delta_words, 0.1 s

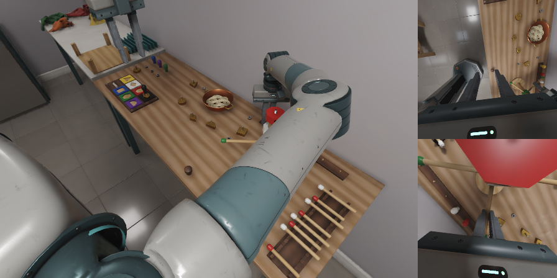R 203 627 660, 1 100 0, -100 1 8, 11. L -242 306 631, 0 100 -1, 76 0 65, 44. Base. Camera 803, -4 74 67, 100 5 0

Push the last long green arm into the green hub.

R left 2 near 18 tipnear 1 close 11 L near 1 tipaway 0
